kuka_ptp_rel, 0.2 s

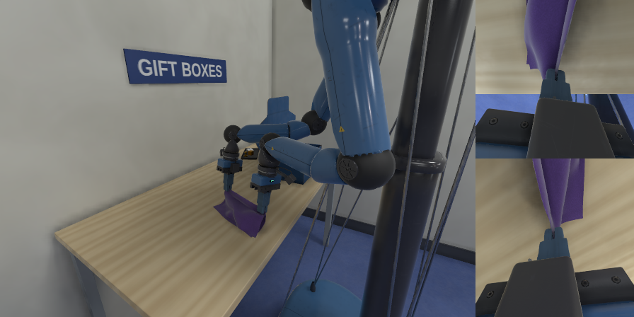R joints -36 17 74 6 -82 -126, 466 89 72, 6 17 -98, 32 93 18, 2. L joints -29 -26 118 -10 -93 10, 263 159 72, 6 17 -98, -32 -93 -18, 2. Torso joints 797. Base. Camera -65 743 471, 56 -77 -31, -82 -57 -4

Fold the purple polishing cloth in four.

R: PTP_REL {A1 2.37, A2 -3.58, A3 1.80, A4 1.54, A5 2.41, A6 -2.76}
R: GRIP(0.0)
L: PTP_REL {A1 -8.29, A2 1.60, A3 -4.14, A4 -1.02, A5 0.39, A6 8.55}
L: GRIP(0.0)
